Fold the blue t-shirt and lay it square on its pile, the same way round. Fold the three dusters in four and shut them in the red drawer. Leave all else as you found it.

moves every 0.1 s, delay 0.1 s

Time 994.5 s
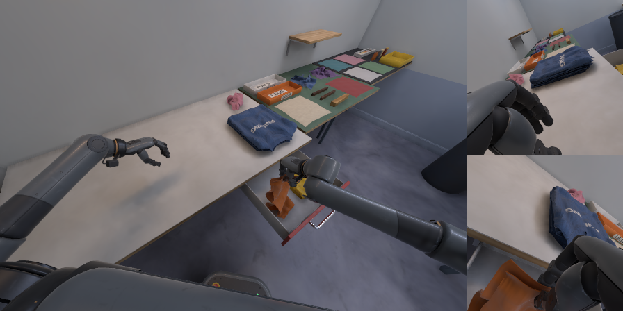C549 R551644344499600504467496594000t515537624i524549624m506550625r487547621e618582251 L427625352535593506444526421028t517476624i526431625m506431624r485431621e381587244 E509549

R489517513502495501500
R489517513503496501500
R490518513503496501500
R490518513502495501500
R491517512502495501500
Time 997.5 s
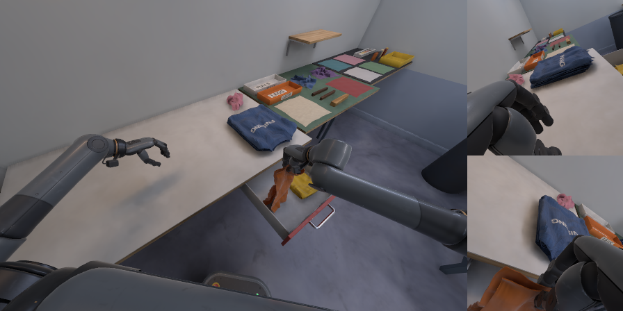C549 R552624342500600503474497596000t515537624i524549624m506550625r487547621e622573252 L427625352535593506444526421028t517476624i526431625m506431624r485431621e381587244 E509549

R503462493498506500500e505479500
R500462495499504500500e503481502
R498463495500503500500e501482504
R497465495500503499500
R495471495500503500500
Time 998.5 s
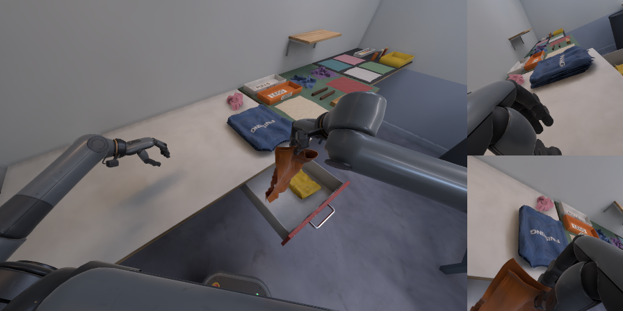C549 R546592335500600501489499599000t515537624i524549624m506550625r487547621e622560258 L427625352535593506444526421028t517476624i526431625m506431624r485431621e380587244 E509549

R452495490499503500500
R454497491500503500500
R458499491
R461501490500501500500e473502530
R463503491500501501500
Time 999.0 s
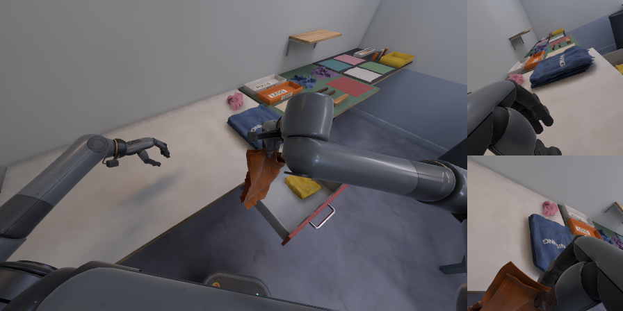C549 R522590330500600500494500600000t515537624i524549624m506550625r487547621e609565278 L427625352535593506444526421028t517476624i526431625m506431624r485431621e381587244 E509549

R464505493500501501500
R469506496
R474507499 L500500499
R480510506500499500500 L501499494501500501500
R484514512500498500500 L502498487502501501500
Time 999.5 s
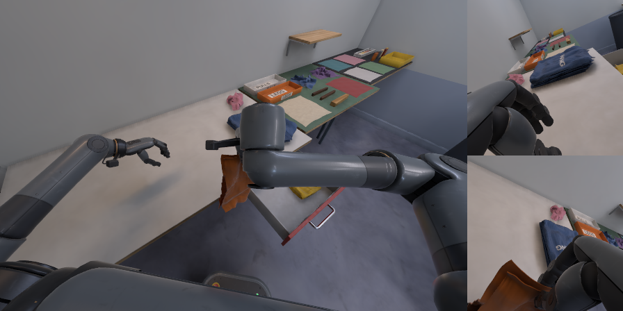C549 R504593327500600500495500600000t515537624i524549624m506550625r487547621e594567290 L427625352535593506444526421028t517476624i526431625m506431624r485431621e381587244 E509549

R486517516500497501500 L503498480503501502500
R486519519500496501500 L504498476503501502500
R486519519500495500500 L506499476503501502500
R487519517501494500500 L508501478503501501500
R488519516501494500500 L510502479503501501500
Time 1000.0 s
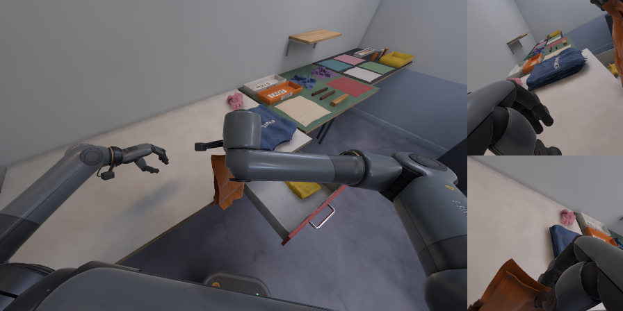C549 R496602336500600500489500599000t515537624i524549624m506550625r487547621e587570293 L428624342532594510442528423028t517476624i526431625m506431624r485431621e381586233 E509549

R489519516500494501500e492502503 L511502479504501501500
R489519516500494501500 L511503478504501501500
R489518516501494501500 L511503478503501501500
R488519516500493500500 L512504478503501501500
R487519517500493500500 L512505478503501500500
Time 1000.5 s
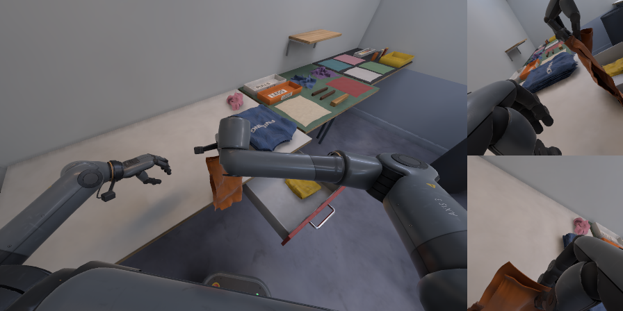C549 R489612344500600500478500598000t515537624i524549624m506550625r487547621e583572295 L434625331531594516441532426028t517476624i526431625m506431624r485431621e383586220 E509549

R487520517500492501500 L514506478503500500500
R488519516501492501500 L513505480504500501500e503488480
R491514512501494500500 L505503487503499503500e480452497
R494509508500497500500 L505502492502499502500e464418522
R495508507500497500500 L510504493501501499500e469418534
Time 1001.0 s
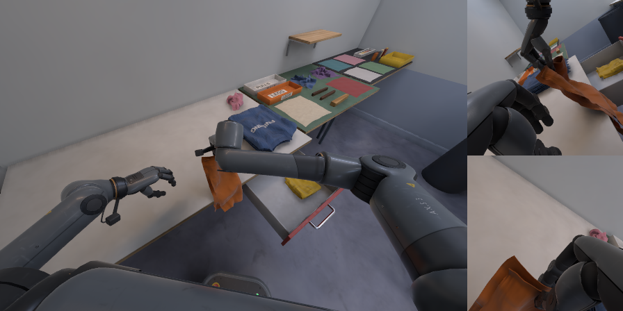C549 R482623353500600500464500593000t515537624i524549624m506550625r487547621e576574297 L439628321527593523440535428028t517476624i526431625m506431624r485431621e378567214 E509549

R496508508500497500500 L510505494501501498500e485448528
R496508507500497501500 L509503494e495475516
R492511509501496501500e498502499 L511502489502500500500e499493501
R489516513501495500500 L513504484504501500500e503508488
R487519516500494500500 L513506484504501500500e505519481
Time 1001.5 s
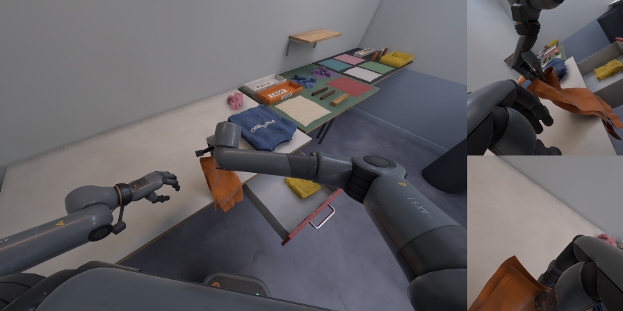C549 R480627357499600500459500591000t515537624i524549624m506550625r487547621e573575297 L444629316529593524440537429028t517476624i526431625m506431624r485431621e375552221 E509549

R486521518500494500500 L514506485504500500500e508521481
R486523519500494500500 L515507486504500501500e508520482
R487521519500494500500 L515507486504500501500e509519483
R491514513501496501500 L511504491503500500500e506513488
R496506505 L504502496e503505495
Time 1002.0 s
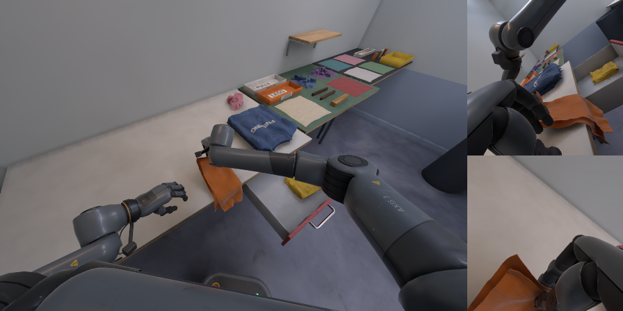C549 R472638367500600499449501586000t514537624i524549624m506550625r487547621e561577298 L453633308528591530439541433028t517476624i526431625m506431624r485431621e379563210 E509549

hold
hold
hold
hold
hold
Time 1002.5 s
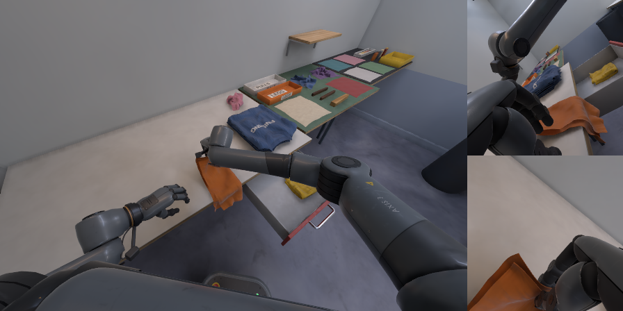C549 R471640368499600500448499586000t514537624i524549624m506550625r487547621e560577298 L454633307529591531439542433028t517476624i526431625m506431624r485431621e380564209 E509549

hold
hold
hold
hold
hold
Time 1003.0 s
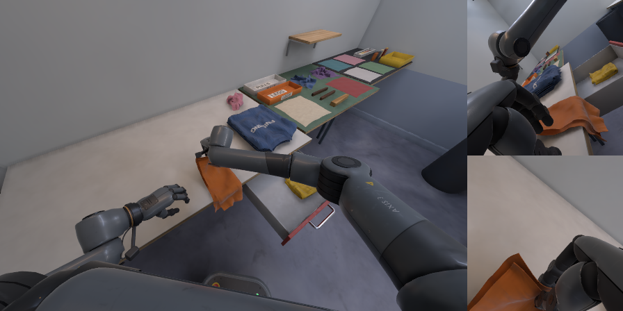C549 R471640368499600500448499586000t514537624i524549624m506550625r487547621e560577298 L454633307529591531439542433028t517476624i526431625m506431624r485431621e380564209 E509549

hold
hold
hold
hold
R496497504500498500500
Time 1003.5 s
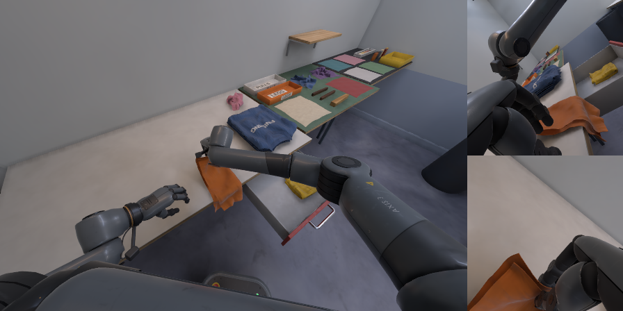C549 R471640368499600500448499586000t514537624i524549624m506550625r487547621e560577298 L454633307529591531439542433028t517476624i526431625m506431624r485431621e380564209 E509549

R493493508501497500500
R492491509501497500500
R492492509501497501500
R492492509502497501500
R493493508502497501500
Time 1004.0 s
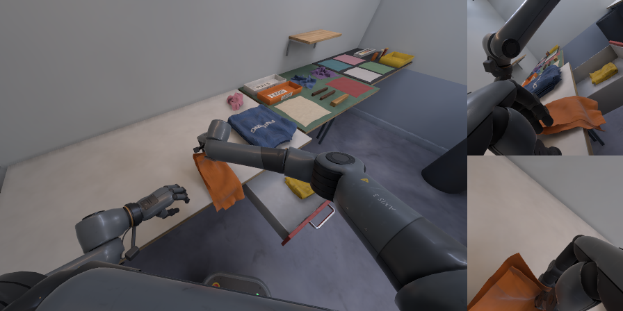C549 R468637372499600502444498583000t514537624i524549624m506550625r487547621e556575299 L454633307529591531439542433028t517476624i526431625m506431624r485431621e380564209 E509549

R496495505
hold
hold
hold
hold
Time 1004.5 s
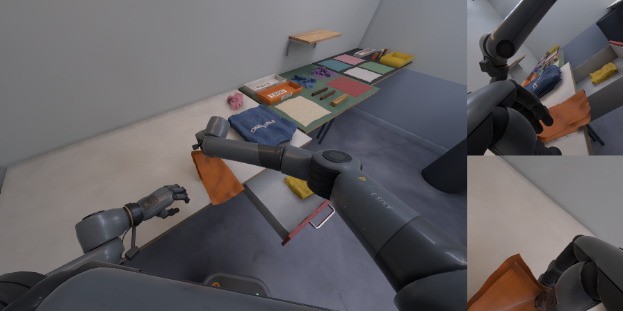C549 R466635374498600503442496582000t514537624i524549624m506550625r487547621e554574300 L454633307529591531439542433028t517476624i526431625m506431624r485431621e380564209 E509549

hold
hold
R500500500 L515510508499501501500t500505500i501495500m500494500r499494500
L531521515t500509500i501491500m500491500r499491500
L537523519498501502500
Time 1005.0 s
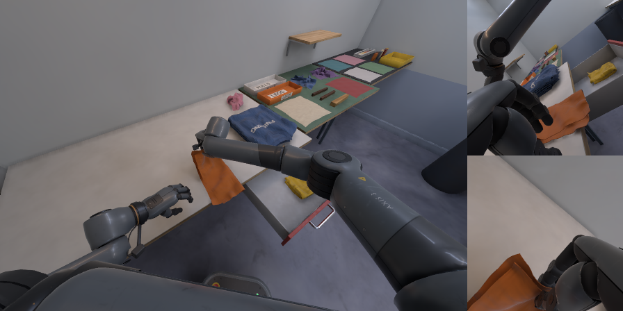C549 R466635374498600503443496582000t514537624i524549624m506550625r487547621e554574300 L458636309528591530438541434034t517478624i526428625m506428624r485428621e380568212 E509549

L536521518498502502500
L533519517498502501500
L531518516498501501500
L530515516499502501500
L528513517500502500500
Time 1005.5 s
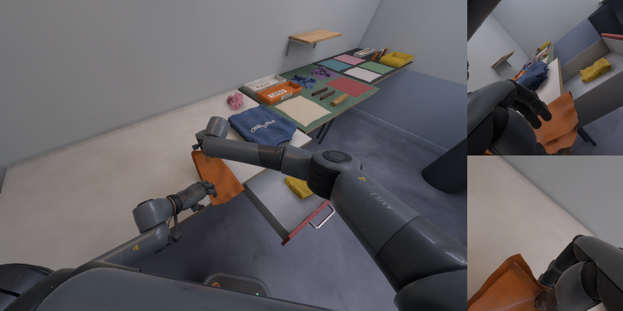C549 R466635374498600503443496582000t514537624i524549624m506550625r487547621e554574300 L476648318526593527435537434046t517485624i526422625m506422624r485422621e385592227 E509549

L523512515500502499500
L519511512500502499500
L511511507
L505511503501501499500
L502511500502500498500
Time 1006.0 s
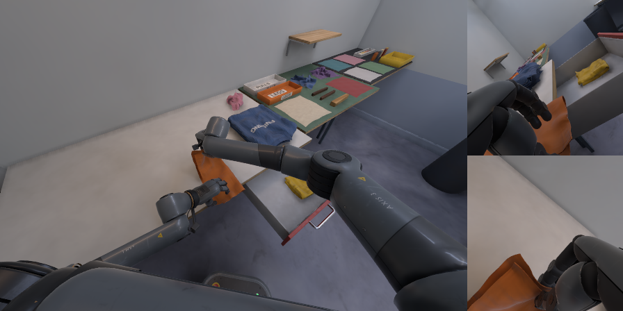C549 R466635374498600503443496582000t514537624i524549624m506550625r487547621e554574299 L486654325527593526433538436046t517485624i526422625m506422624r485422621e392603237 E509549

L502508500502500498500
L503505501
L504503503501500499500
L506501504
L507500504501500499500
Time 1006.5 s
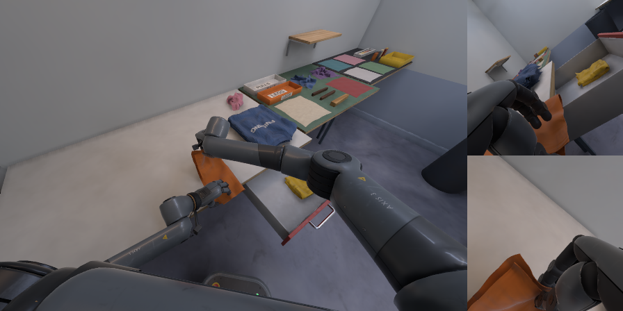C549 R466635374498600503442496582000t514537624i524549624m506550625r487547621e554574300 L488657325530591528434541438046t517485624i526422625m506422624r485422621e395606236 E509549

L507500504501500499500
L507500504501500499500
L508499504501500499500
L508499504
hold
